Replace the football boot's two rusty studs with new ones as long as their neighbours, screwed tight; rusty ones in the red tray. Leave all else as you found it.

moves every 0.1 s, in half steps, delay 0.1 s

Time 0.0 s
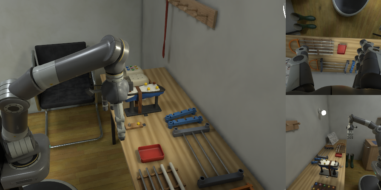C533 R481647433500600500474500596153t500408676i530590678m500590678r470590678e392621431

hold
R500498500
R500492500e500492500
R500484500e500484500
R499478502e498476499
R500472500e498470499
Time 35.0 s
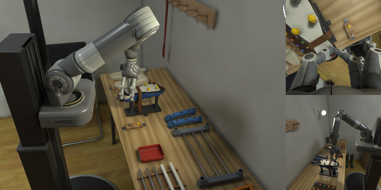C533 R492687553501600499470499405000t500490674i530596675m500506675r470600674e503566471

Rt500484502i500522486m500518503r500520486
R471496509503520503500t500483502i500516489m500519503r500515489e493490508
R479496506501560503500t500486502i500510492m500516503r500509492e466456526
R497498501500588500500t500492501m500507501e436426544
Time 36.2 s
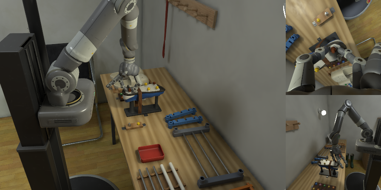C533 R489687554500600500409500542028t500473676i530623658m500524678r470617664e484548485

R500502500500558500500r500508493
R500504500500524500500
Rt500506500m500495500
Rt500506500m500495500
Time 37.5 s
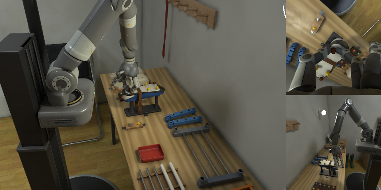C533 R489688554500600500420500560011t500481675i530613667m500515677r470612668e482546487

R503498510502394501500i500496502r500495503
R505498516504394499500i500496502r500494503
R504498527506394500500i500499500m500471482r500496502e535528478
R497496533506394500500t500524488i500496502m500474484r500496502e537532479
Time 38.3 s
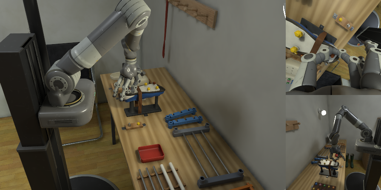C533 R491688551501600497436498423000t500488673i530600674m500504673r470598675e498559475

R474498521504450501500r500497501
R473498516t500521489i500498501m500473483r500499500
R472498514503498503500t500511494i500509496m500485491r500510495
R470498513503502503500t500494500i500520488m500505501r500517491
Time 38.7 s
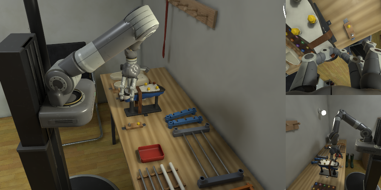C533 R492687553501600499470499405000t500489674i530596676m500506674r470595676e503566471

R471498511t500485502i500518489m500518504r500522487
R471496511503512503500t500483503i500516489m500520505r500518488e494492506
R468496506502550505500t500486502i500512491m500522504r500514489e465456528
R467498504501584504500t500493501i500510493m500522504r500508493e434426549
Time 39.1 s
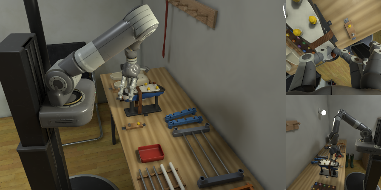C533 R493687554502600500465500406008t500480675i530614665m500511675r470616664e502564472

R495496502500600500500t500498500i500507495m500507501e428428549
R506498500502602501500m500498500r500505496
R506498496502600501500m500494500
R501500496500600500500
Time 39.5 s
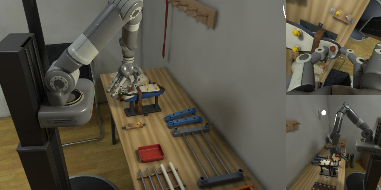C533 R488687555500600500412500452033t500473676i530625657m500529679r470621660e489551482

R500500500500602500500i500502498r500501499
R499500502500602500500
R500500500500604500500
R499498502500598500500t500503500i500502498m500496499
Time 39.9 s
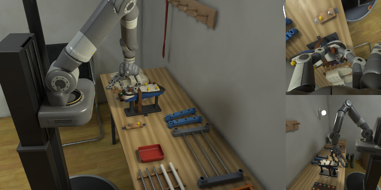C533 R489687554500600500404500528028t500473676i530623659m500524679r470625657e483547485

R497500501500566500500t500505500m500494499
R498504499500530500500m500494500
Rt500505500m500495500
Rt500505500m500496500
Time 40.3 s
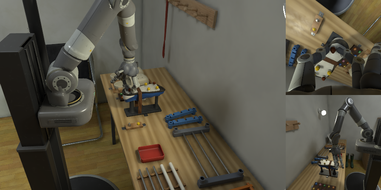C533 R489687554500600500432500573019t500477676i530622659m500519678r470625657e479545489

Rt500505500m500499500
R500500500500500500500t500508497i500501499m500486495r500497502
Rt500518492i500498502m500471486r500494505
R500500500500494500500t500526487i500494505m500458476r500493506
R500500500500460500500t500526487i500491507m500460477r500492506
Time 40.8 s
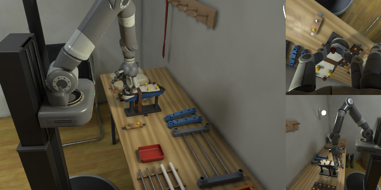C533 R489687554500600500431500572014t500480676i530621661m500517678r470621660e480545489

R500498500500420500500t500527487i500491507m500459477r500492506
R500498500500400500500i500494505m500460477r500492506
R500498500500396500500i500497502r500492505
R500498500500398500500i500498501r500492505
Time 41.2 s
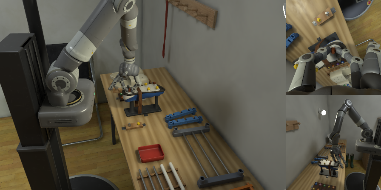C533 R489687554500600500402500519013t500481675i530610669m500516678r470612667e483547486

R500498500500398500500i500497502r500492505e533524477
R499498502500398500500i500497502r500492505e537528472
R499500502500402500500i500496502r500492505e536532474
R497500501500404500500e550548464
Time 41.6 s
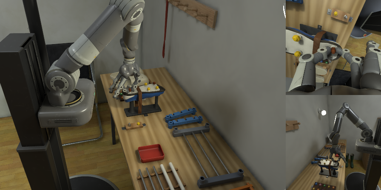C533 R489687554500600500417500444013t500481675i530607671m500516678r470603673e490552481

R497500501500404500500e567570453
R500498500500414500500i500496502e554564459
R497498501500452500500
Rt500519492m500470486
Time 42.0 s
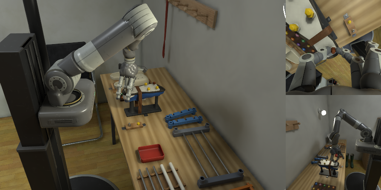C533 R489687554500600500469500405013t500481675i530603673m500516678r470598675e502565472

Rt500506498i500501499m500491497
R498498499502504501500t500499500i500503498m500501500
Rt500498500m500502500
R498498499500512500500t500497500i500502499m500502500e494490504
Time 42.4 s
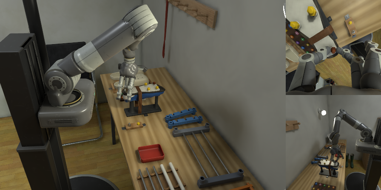C533 R489687554500600500470500405016t500479676i530603673m500518678r470598675e503565472

R498498499500550500500t500496500i500502499m500504500r500502499e463454528
R498498499500588500500t500495500i500511493m500505500r500514492e430422550
R500498500500602500500i500515490r500516490e428428551
R502498501500602500500t500498500i500516489r500514491
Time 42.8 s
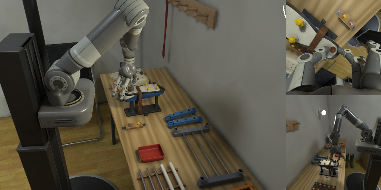C533 R488687554500600500430500428025t500475676i530609669m500523678r470605672e495556478

R503498499500600500500i500511491r500510492
R503500499500598500500i500507494r500511491
R498500499500600500500r500510492
R499498502500602500500
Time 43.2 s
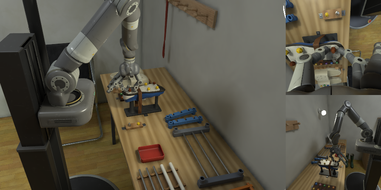C533 R489687554500600500400500498028t500474676i530623659m500524678r470619661e486549484

R500500500500604500500
R501500498500600500500t500504500i500501499m500496500
R498500499500568500500t500505500m500494500
R498502499500530500500t500505500
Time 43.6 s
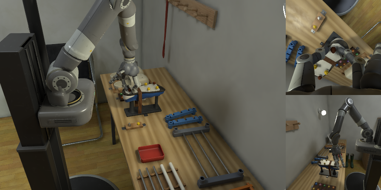C533 R489687554500600500426500568025t500475676i530624657m500523678r470625657e480545488

Rt500505500m500494500
Rt500505500m500494500
R500500500t500503499m500494498
Rt500513494i500495504m500479490r500497502
Rt500523489i500493506m500465480r500493506
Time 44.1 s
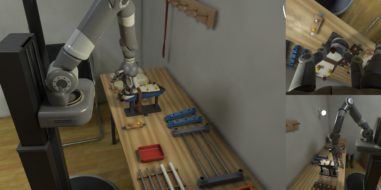C533 R489687554500600500431500573016t500479676i530625657m500518679r470625657e479544489

Rt500527486i500493506m500460476r500492506
R500498500500496500500t500527487i500492506m500460477r500492506
R500498500500460500500i500492506r500492506
R500498500500420500500t500525488i500492506m500461478r500492505
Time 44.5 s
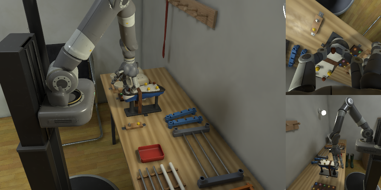C533 R489687554500600500427500569013t500480675i530616664m500516678r470615664e479545489

R500498500500400500500i500492505m500462479r500492505
R500498500500396500500t500526487i500492505m500460477r500492505
R499498502500398500500i500492505r500492505
R499498502500398500500i500492505r500492505
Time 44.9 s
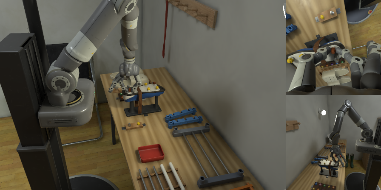C533 R489687554500600500400500500013t500480675i530606670m500516678r470606670e484548485

R499498502500398500500i500492504r500491504e534526474
R499498502500400500500e548542464
R497498501500402500500e562560454
R497500501502402501500i500496501r500497501e571578448
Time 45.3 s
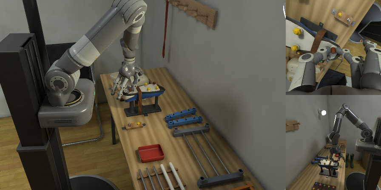C533 R489687554500600499429499429013t500481675i530598675m500516678r470596675e493554479

R497498501502416501500e562576456
R497498501500454500500e534544476
Rt500518493i500500501m500472487r500500501
Rt500504499i500502500m500493498r500501500
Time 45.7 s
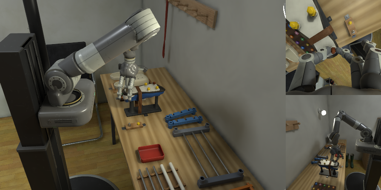C533 R489687554500600500471499404013t500481675i530594676m500516678r470594676e505568471

R497498501501504498500t500499500m500501500
Rt500498500m500502500
R497498501500514500500t500497499m500503499
R498498499502550501500t500496499m500503499
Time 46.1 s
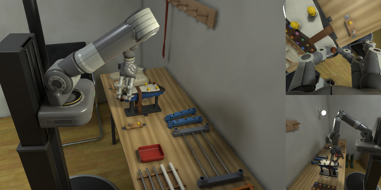C533 R489687555500600500466500406019t500478675i530596676m500520678r470595676e504568471

R501498498502582501500t500496500i500502499m500504500r500502499e485480506
R499500497499596502500t500498500i500508496r500508496e461446529
R500500500500600500500t500499501i500516491r500517491e432420551
R499498502500600500500t500499501i500516490r500520488e433432547
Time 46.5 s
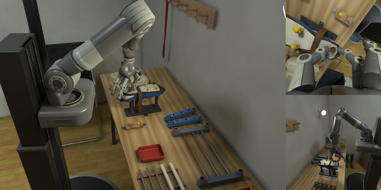C533 R489687554500600500419500442025t500475675i530600674m500523678r470600674e500562474

R500498500500600500500i500516489r500518488
R503500497500600500500i500514489r500513490
R503500499500598500500i500511491r500509493
R500498500500598500500
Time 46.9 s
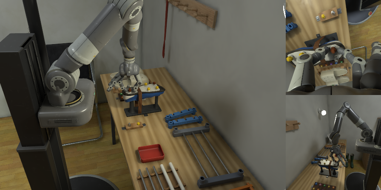C533 R489687554500600500401500515026t500474676i530619661m500523678r470620661e489551481

R498498499500600500500t500501500i500504497m500499500r500503497
R500500500500576500500t500505500m500495500
R500502500500536500500
R500502500500512500500t500505500m500495500
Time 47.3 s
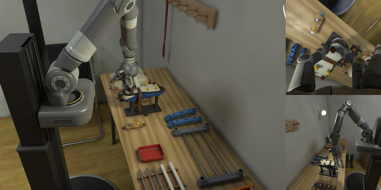C533 R489687555500600500430500571022t500476676i530625657m500521678r470621660e484547485

Rt500505500m500495500
Rt500499500m500495500
Rt500507497i500499501m500490496r500503497
Rt500517493i500496504m500475488r500500499
Rt500527487i500492507m500462478r500497503
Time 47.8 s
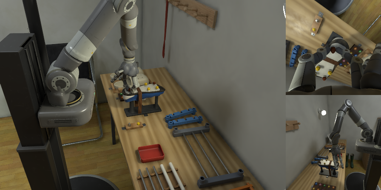C533 R489687555500600500432500573016t500478676i530625657m500517679r470620661e483547486

R501500498500472500500t500528486i500491507m500461477r500494504
R501500498500428500500i500492507m500461477r500494504
R500498500500406500500t500527487i500492506r500494504e529520478
R500498500500402500500i500492505r500492505
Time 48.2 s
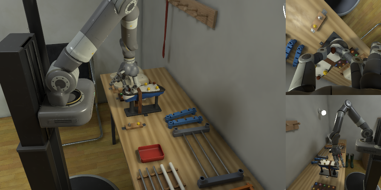C533 R489687554500600500415500552013t500481675i530616665m500516677r470613666e485548484

R500498500500402500500i500492505r500492505e531526477
R500498500500402500500i500493504r500492505
R500498500500402500500i500492505r500492504
R500498500500402500500
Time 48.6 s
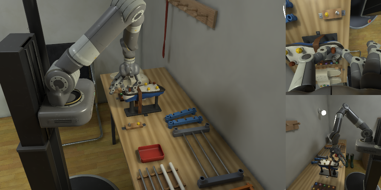C533 R489687554500600500402500479013t500481675i530607670m500516677r470605672e492554479

R498500499500402500500i500494503e534536474
R498500499500404500500r500495502e556562460
R500498500500406500500e545554467
R500498500501432498500i500497501
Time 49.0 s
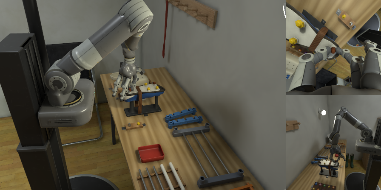C533 R489687554499600500444499417013t500481675i530599675m500516677r470598675e500562474

R497498501501472498500t500525488i500497501m500462478
Rt500513495i500499501m500480492
R500498500502504501500t500499500i500502499m500499500r500501500
Rt500498500m500501500
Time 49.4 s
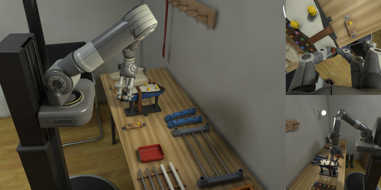C533 R489687554500600500471500404013t500481675i530597676m500516678r470595676e502565472

R498498499500502500500t500497500m500502500
R498500499500528500500t500497499m500503499e482476515
R500500500500570500500t500497500e451440538
R498498499500594500500t500497500m500503500e427422553
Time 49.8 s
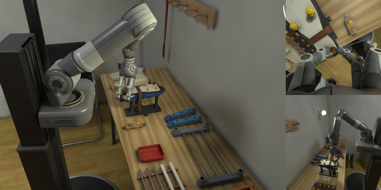C533 R489687554500600500455500411020t500477675i530599674m500520678r470596676e497559476

R499498502500600500500t500499500i500506497m500503500r500507496e436440544
R502498501500600500500t500499500i500515491r500516491
R503498499500598500500i500519488m500502500r500518489
R501500498500600500500t500499501i500516489r500518488
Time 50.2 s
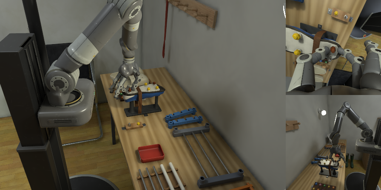C533 R489687555500600500409500459024t500475675i530604672m500523678r470602673e488550482

R498500499500602500500t500499501i500512491r500514490
R500500500500604500500i500508494r500510492
R501500498500604500500r500506495
R501500498500588500500t500505500i500503497m500496500r500503497
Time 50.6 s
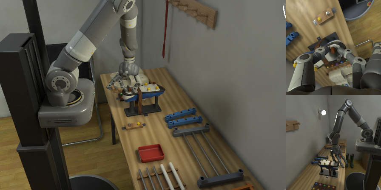C533 R489687555500600500407500536026t500474676i530622659m500524678r470622660e482546486

R500500500500550500500i500501499
R500502500500520500500t500505500
Rt500505500m500496500
Rt500501500m500496501
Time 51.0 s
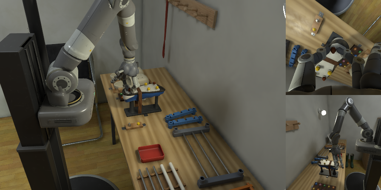C533 R489687554500600500432500573019t500478676i530622659m500520678r470624657e479544489

hold
Rt500509497i500500499m500489496r500498502
Rt500519492i500497502m500474487r500494505
Rt500529486i500494505m500462477r500493506
R500498500500484500500i500493505m500462477r500492506
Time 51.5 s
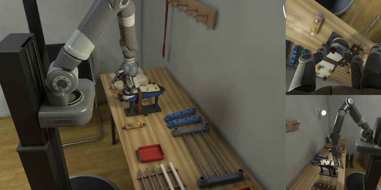C533 R489687554500600500431500573014t500480676i530618663m500517678r470621660e479545489

R500498500500442500500t500528486i500494504m500461477r500492506
R500498500500408500500i500496503m500461478r500492506
R500498500500398500500i500499501m500463479r500492505
R499498502500398500500r500492505
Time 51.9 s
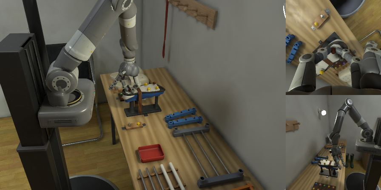C533 R489687554500600500408500540011t500482675i530607671m500516677r470613666e482546487

R499498502500398500500t500527487r500492505
R499498502500398500500r500492505
R498498499500398500500i500499500m500462479r500492505e546538465
R498498499500398500500r500492504e571564446
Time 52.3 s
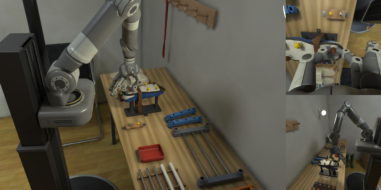C533 R489687554500600500407500463011t500482675i530609670m500516677r470604672e488550483

R498498499499400502500e578580444
R498498499500406500500i500496502e567580453
R498498499500432500500i500493504r500497501e538550471
R498498499500470500500t500525488m500464480
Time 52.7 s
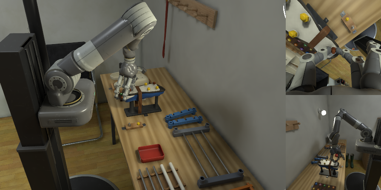C533 R489687554500600500459500409011t500482675i530607671m500516677r470596676e503566472

R498498499500496500500t500513495i500499500m500481492r500499500
R498498499500504500500t500499500i500505497m500499500r500502499
R498498499500504500500t500498500m500501500
R498498499t500497500m500502500
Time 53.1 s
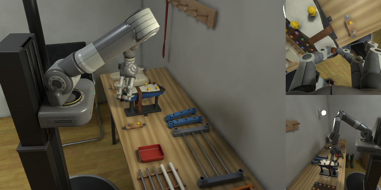C533 R489687554500600500471500404012t500481675i530603673m500517677r470595676e504568471

R498498499500528500500t500497499m500503499
R500498500500566500500t500496500i500506496m500505500r500509495
R500500500500590500500t500495500i500512492m500505500r500516491e476466515
R500500500500598500500i500514490m500504501r500517490e447432537
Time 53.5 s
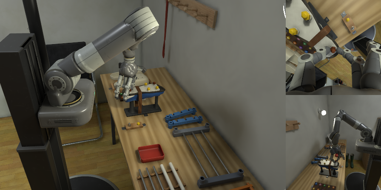C533 R489687554500600500448499415020t500477675i530607670m500520677r470598675e503567471

R500498500500598500500i500512491r500515490e428420549
R500498500501600498500i500507494r500512491
R500498500500600500500r500510493
R501500498500600500500r500507495
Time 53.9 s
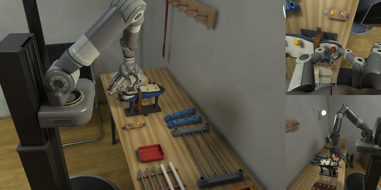C533 R488687555500600500403500475027t500474676i530622660m500524678r470617663e491553480

R501500498500598500500r500504497
R500500500500598500500i500501499
R501500498500592500500t500503500m500496500r500501499
R500500500500560500500t500504500m500495500
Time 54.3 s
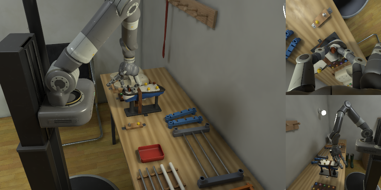C533 R489687554500600500413500550027t500474676i530624658m500524678r470624657e486549484

R498500499500526500500t500504500
Rt500504500m500495500
Rt500504500m500495500
R500500500t500504500m500495500
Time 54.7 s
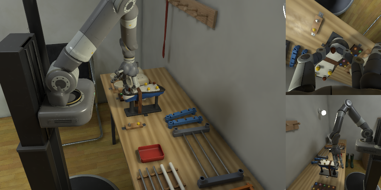C533 R489687554500600500431500573019t500477675i530623659m500519678r470623658e484547486

R500500500500500500500t500504500m500499500
Rt500504499i500501499m500491497r500501499
R500500500500492500500t500514494i500498502m500476489r500498502
R500502500500456500500t500524488i500494505m500462478r500494505
R500500500500418500500t500526487i500491507m500460476r500491507
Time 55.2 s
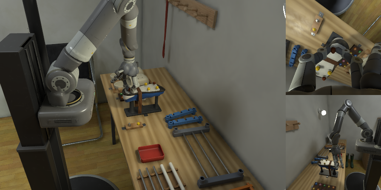C533 R489687554500600500429500571013t500480676i530622659m500516678r470623659e484547485

R500500500500400500500t500527487i500491507r500490507
R500500500500398500500i500493505r500493505e531524477
R500498500500398500500
R502498501500400500500i500499501r500501499e528524480
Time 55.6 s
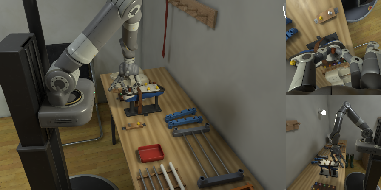C533 R489687554500600500400500508010t500481675i530610669m500515677r470608670e489551481

R499500502500402500500
R499498502500402500500
R499498502500402500500e536538474
R497500501500406500500e556564460
